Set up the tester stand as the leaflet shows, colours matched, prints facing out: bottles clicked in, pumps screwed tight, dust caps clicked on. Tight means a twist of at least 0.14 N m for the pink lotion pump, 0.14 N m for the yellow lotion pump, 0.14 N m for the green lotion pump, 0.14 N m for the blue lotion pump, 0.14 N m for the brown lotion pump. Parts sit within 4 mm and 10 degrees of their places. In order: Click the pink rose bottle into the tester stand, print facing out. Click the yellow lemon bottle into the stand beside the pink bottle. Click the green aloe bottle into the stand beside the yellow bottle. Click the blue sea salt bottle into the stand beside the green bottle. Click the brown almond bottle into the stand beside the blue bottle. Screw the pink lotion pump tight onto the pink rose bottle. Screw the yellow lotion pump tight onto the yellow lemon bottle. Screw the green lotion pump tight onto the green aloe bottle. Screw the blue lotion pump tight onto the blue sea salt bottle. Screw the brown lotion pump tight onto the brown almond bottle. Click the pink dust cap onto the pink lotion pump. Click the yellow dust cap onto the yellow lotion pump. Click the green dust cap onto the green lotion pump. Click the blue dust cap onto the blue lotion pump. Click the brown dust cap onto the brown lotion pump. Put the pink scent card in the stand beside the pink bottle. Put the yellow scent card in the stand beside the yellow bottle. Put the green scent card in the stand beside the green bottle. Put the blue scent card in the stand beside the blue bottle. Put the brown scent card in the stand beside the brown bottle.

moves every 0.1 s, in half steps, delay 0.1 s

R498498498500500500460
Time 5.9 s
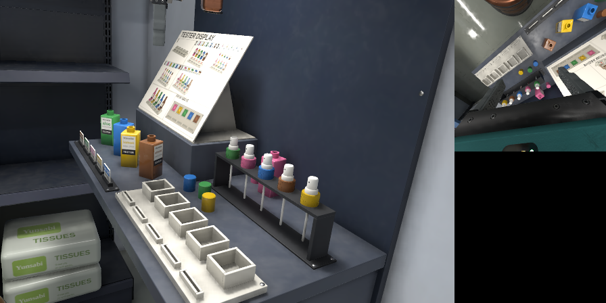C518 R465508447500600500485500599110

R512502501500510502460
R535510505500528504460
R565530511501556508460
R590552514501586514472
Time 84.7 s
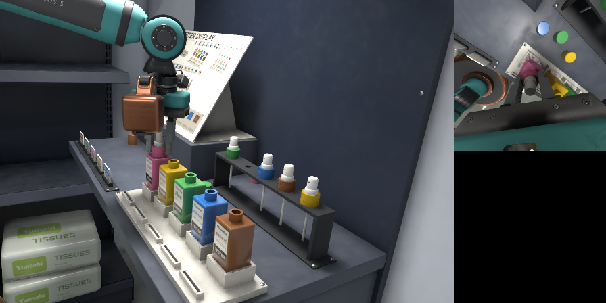C518 R469563436500600500593500464031

R498502500500626500500
R498502500500596500500
R498502500500558500510
R498502500500528500508
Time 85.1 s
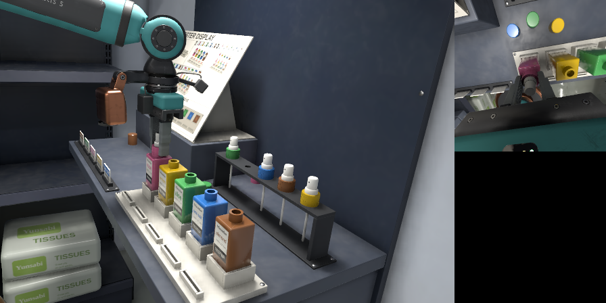C518 R469563436500600500552500415031

hold
hold
R498496498500492500500
R498494498500454500500
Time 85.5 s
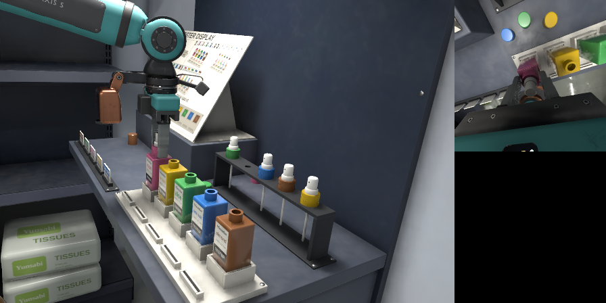C518 R469563436500600500541500409039

R498494498500412500500
R498494500500382498500
R498496500500372498500
R498498500500370500500
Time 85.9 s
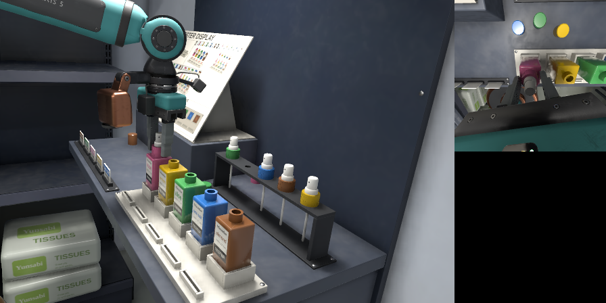C518 R469563436500600500576500435039

R498498500500370500500
R500498500500370500500
R498498500500370498500
R498498498500370498500
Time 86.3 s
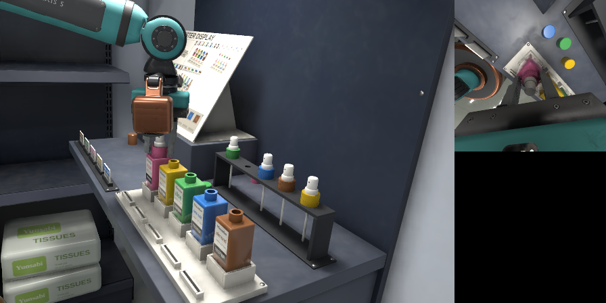C518 R469563436500600500598500521039

R498498498500370500500
R498496498500370500500
R498498500500370500500
R498498500502370500500
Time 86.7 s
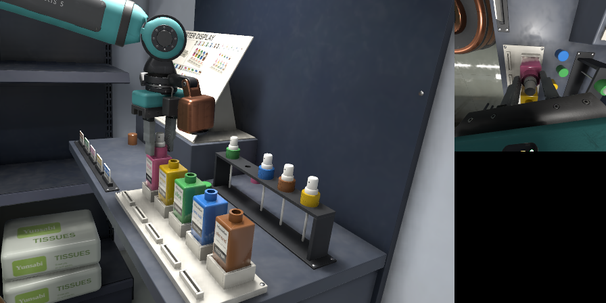C518 R469563436500600500552501586039

R498498500502370500500
R498498498502370500500
R498498498500370498500
R498498498500370498500
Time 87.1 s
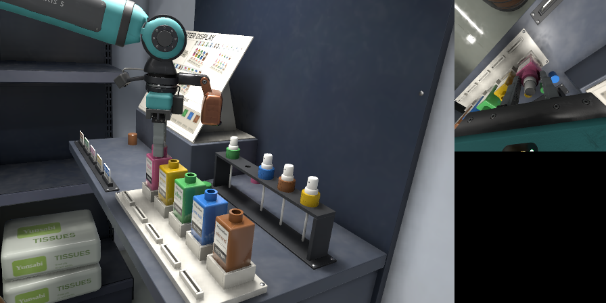C518 R469563436500600500473500596039

R498498500500370500500
R498496500500370500500
R500496500500376500500
R500496500502408500500
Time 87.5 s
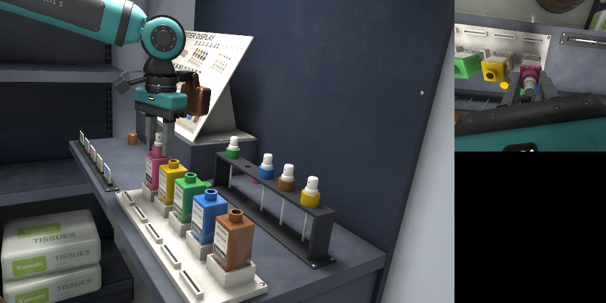C518 R469563436500600500417500555039

R498498498500446502495
R498498498500478502500
R498498500500492500495
hold
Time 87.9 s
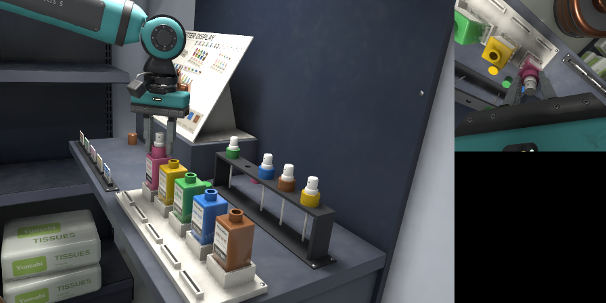C518 R469563436500600500401500514031

R498498500500500500495
hold
R498498500500508500495
R498500500500546500500
R498502500500588500500
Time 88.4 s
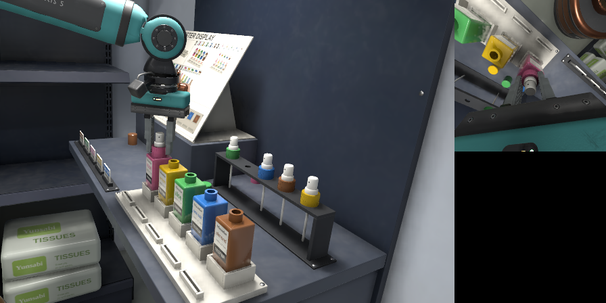C518 R469563436500600500401500515031

R498504500500616500500
R498504500500624498500
R498504500500616500500
R498502500500604500500
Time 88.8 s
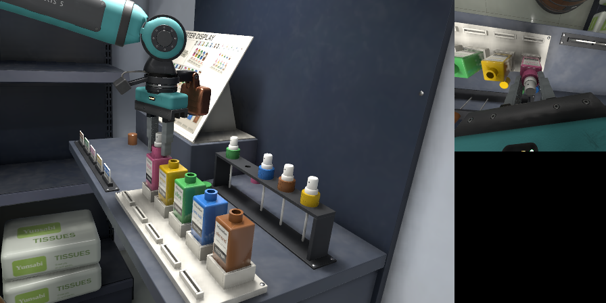C518 R469563436500600500435500576031

R498502500500590500500
R498502500500580500500
R498502500500568500500
R498502500500558500500
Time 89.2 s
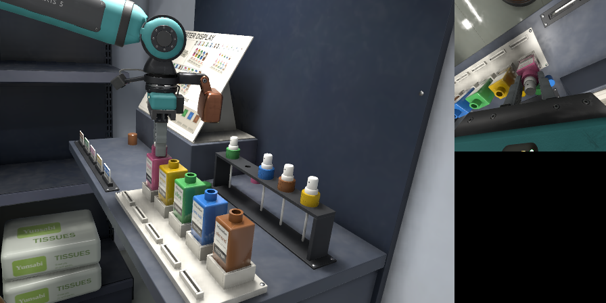C518 R469563436500600500478500598031

R498502500500540500500
hold
hold
hold
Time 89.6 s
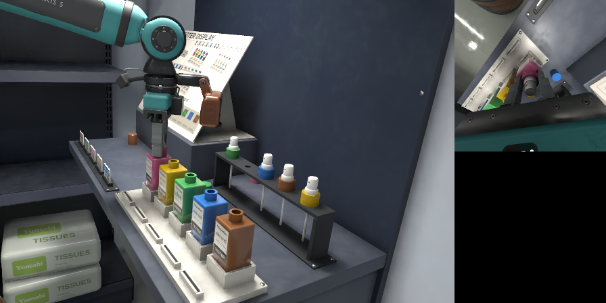C518 R469563436500600500504500600031

R498498500500500500500
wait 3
R498498500500500500515
hold
hold
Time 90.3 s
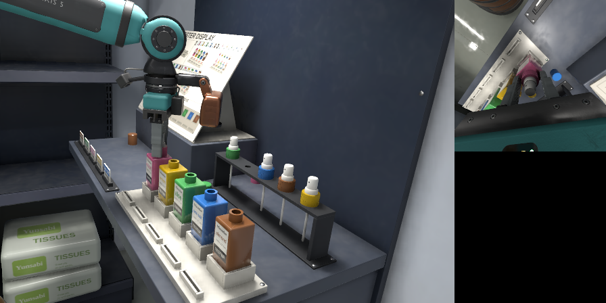C518 R469563436500600500504500600046

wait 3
R498474498500502500500
R498446498
R499406494
R505382488
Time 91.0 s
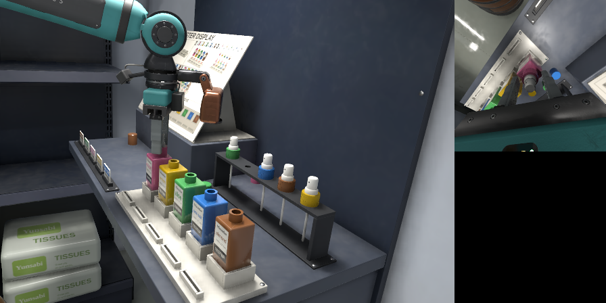C518 R469560436500600500505500600046

R527382468
R552400447500496500500
R580444429500478500500
R594482424500456500500
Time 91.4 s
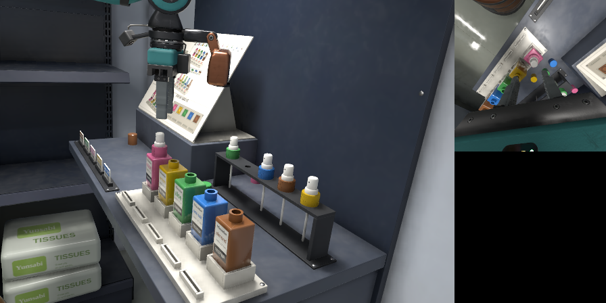C518 R473540431500600500505500600046

R596508428500426500500
R589516438498400498500
R580518449498386498500
R577516455500382498500
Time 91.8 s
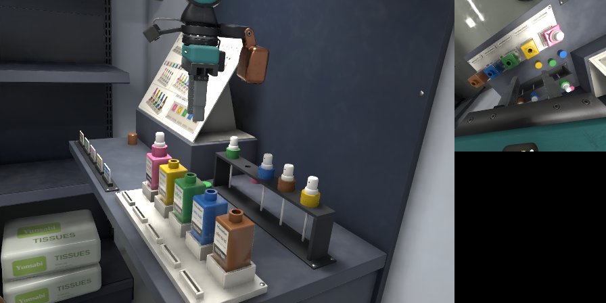C518 R490539419500600500465499594046

R577516461500382500500
R577514465500382500500
R578514469500382500500
R580514469500382500500
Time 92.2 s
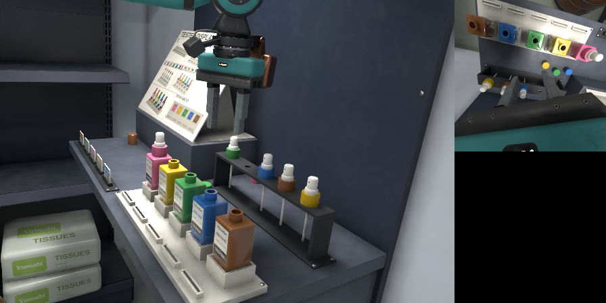C518 R506542411500600500407500538046

R582516471500382500500
R586516473500380498500
R590516472500380498500
R592518470500382500500
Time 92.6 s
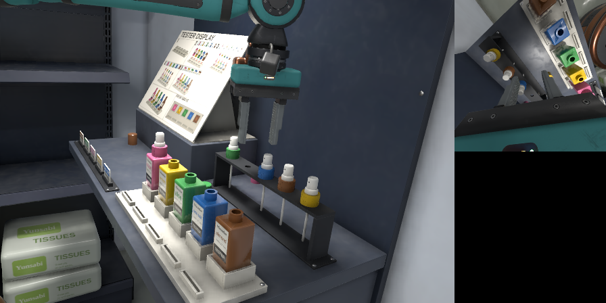C518 R519545406500600500403500474046

R592522470500392500500
R588524472500404500500
R568524478498426498500
R545522484498448498500
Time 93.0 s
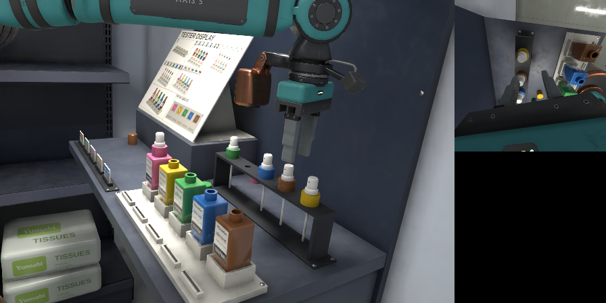C518 R536549400500600501442500418046

R521514490498472498500
R508504495500488500500
hold
hold
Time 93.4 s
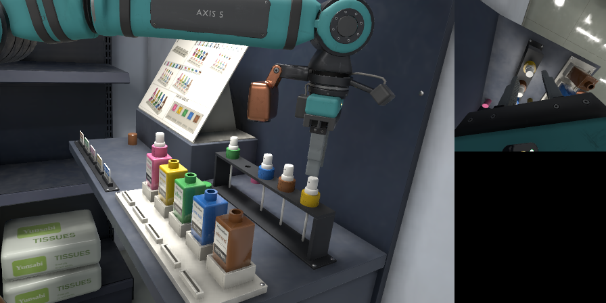C518 R542552398500600500464500407046

hold
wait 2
R496496504
hold
hold
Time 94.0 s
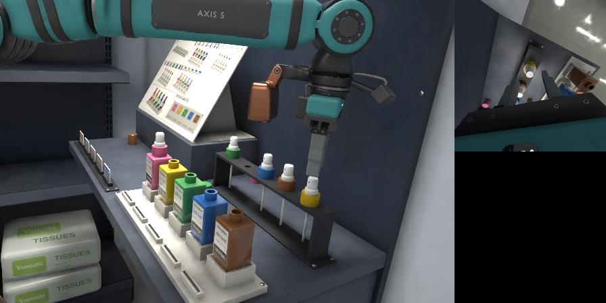C518 R542552398500600500463500407046

hold
hold
R498516502
R498536502
R498556502
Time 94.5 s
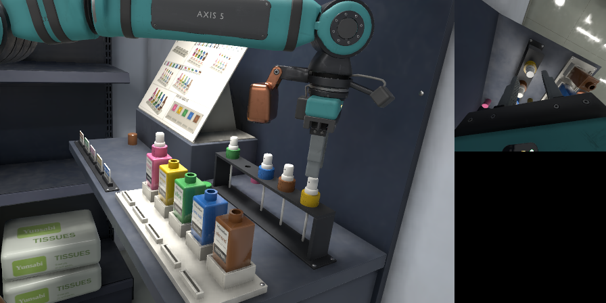C518 R542554398500600500463500407046

R498562500
R498556500
R498542500
hold
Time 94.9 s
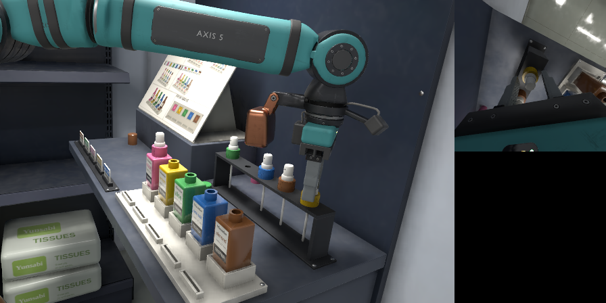C518 R542565398500600500463500407046

R496506500
hold
R498498502500500498460
R498498502500500498460
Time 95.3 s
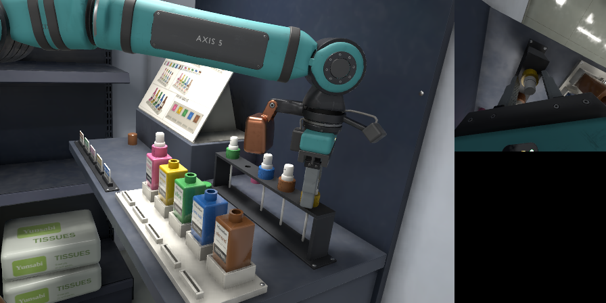C518 R542567398500600500463500407031

R498498502500500500469
hold
hold
hold
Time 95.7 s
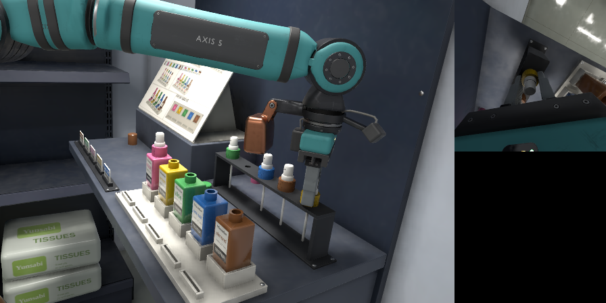C518 R542567398500600500463500407030

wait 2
R498468500
R498436500
R498392500
R496366502
R490350505
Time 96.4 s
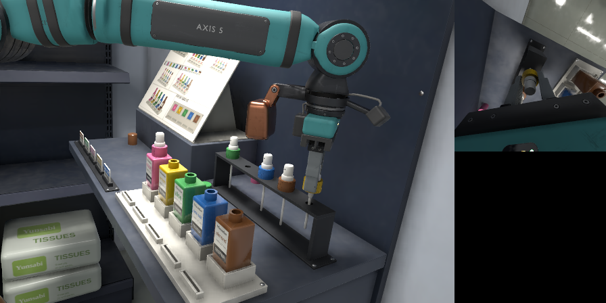C518 R542558398500600500463500407030

R475348508
R443366519
R408390530
R377434541
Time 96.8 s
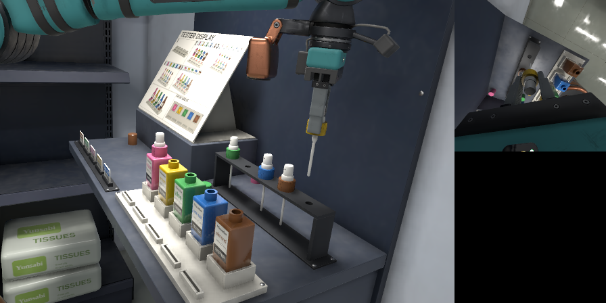C518 R538532400500600500463500407030

R360472548
R354502551
R352514551
R352520549
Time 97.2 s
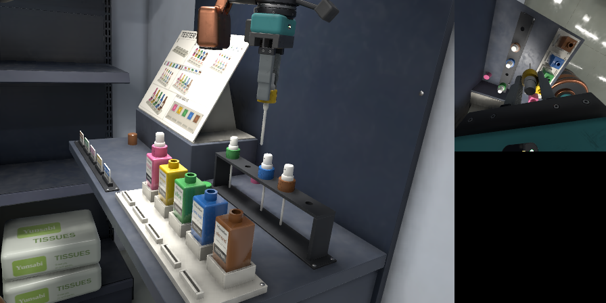C518 R512525408500600500463500407030

R354526549
R365534544
R383542540
R416546527
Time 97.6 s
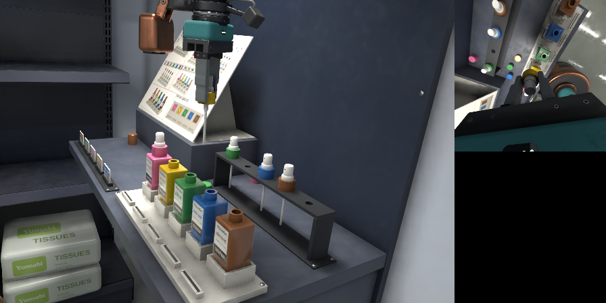C518 R487531417500600500463500407030

R449542516
R478528506
hold
hold
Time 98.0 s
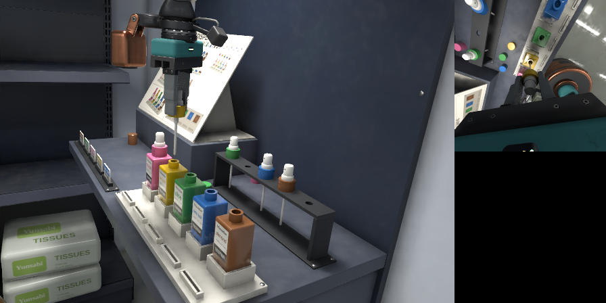C518 R479538420500600500463500407030

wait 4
R498498498
hold
hold
hold
R498506500
R498516500
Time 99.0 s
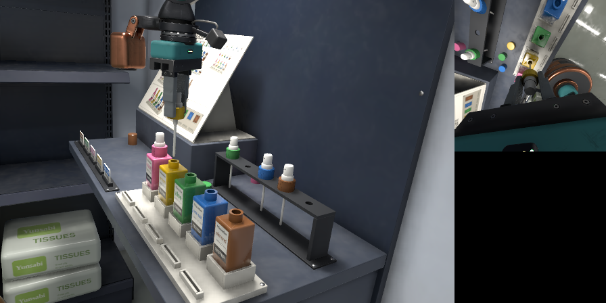C518 R478538420500600500463500407030

R498532500
R498546500
R498556500
R498562500
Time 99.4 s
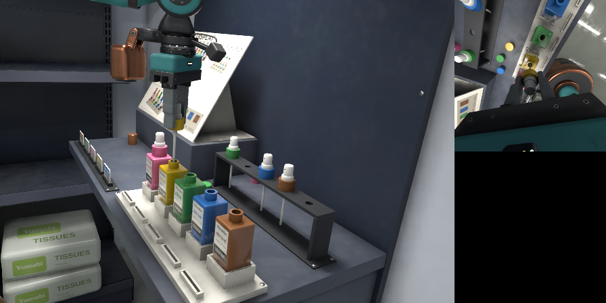C518 R478545420500600500463500407030

R498560500
R498556500
R498546500
R498534500
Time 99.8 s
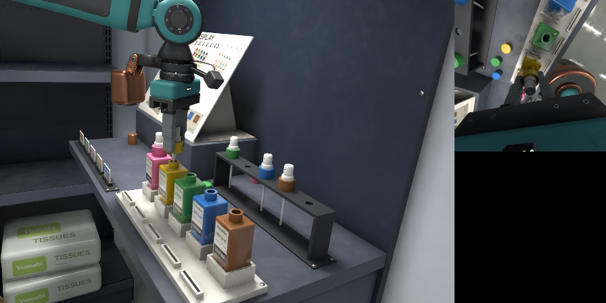C518 R479557420500600500463500407030

R498524500
R498516500
R498512500
R498508500
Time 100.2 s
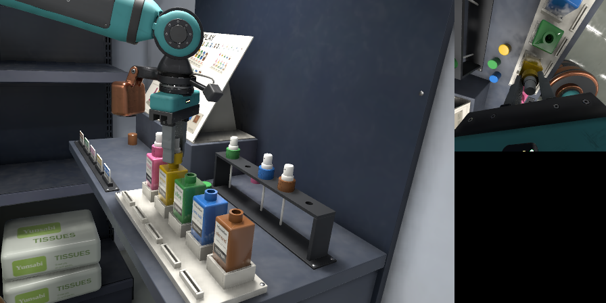C518 R479561420500600500463500407030

R498504500
hold
hold
R498500500500544500504
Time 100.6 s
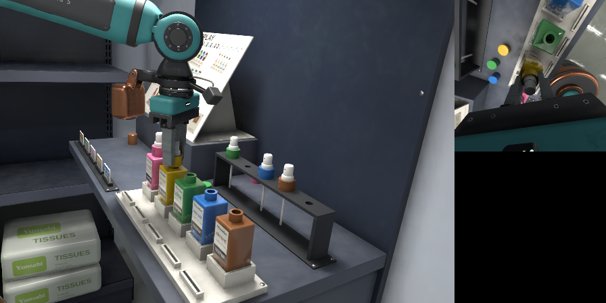C518 R479562420500600500463500407030

R498502500500590500500
R498502500500622500500
R500502500500628500500
R500502500500630500500
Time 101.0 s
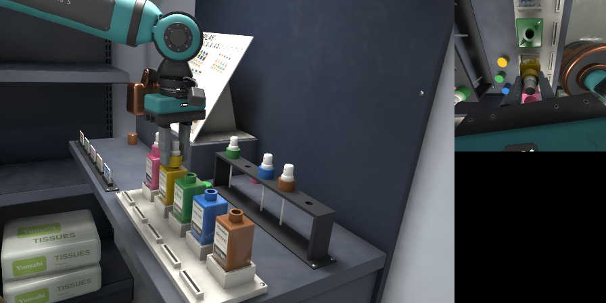C518 R479562420500600500421500439031

R500502500500630500500
R498502498500630500500
R498502498500630500500
R498502498500630500500
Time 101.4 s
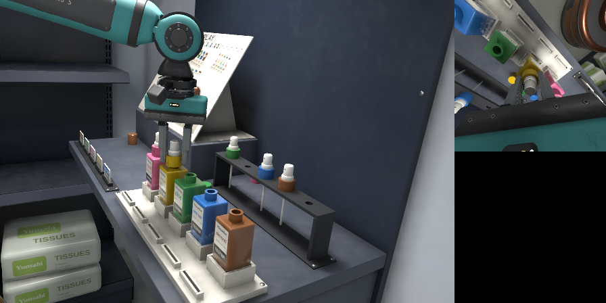C518 R479562420500600500403500524031

R498502498500630500500
R498502498500630500500
R498502498500630500500
R498502498500630500500
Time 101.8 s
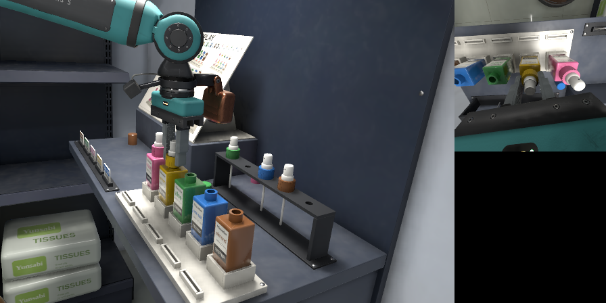C518 R479562420500600500451500587031

R498502498500630500500
R498502498500630500500
R498502498500630500500
R498502498500630502500
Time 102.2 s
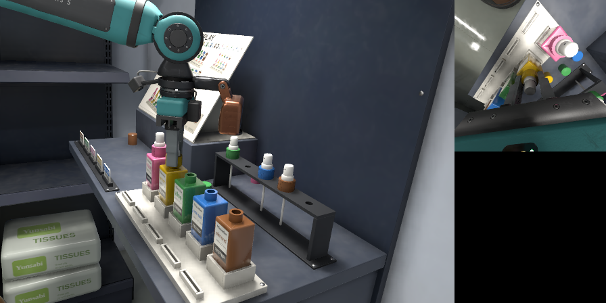C518 R479562419500600500529500596031

R498502500500630502500
R498502500500630500500
R496502500500630500500
R496502500500630500500
